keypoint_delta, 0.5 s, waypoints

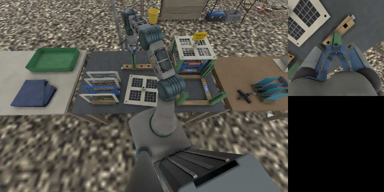R -101 589 723, 1 100 0, -2 0 100, 3, tips 0 -9 157, 10 0 156, 0 13 157, -12 0 157. Base. Camera 1534, 0 90 44, 100 0 0

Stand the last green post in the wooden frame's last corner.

R532442490500501504500501495t500527481i463500470m500460469r539500468 B500500500
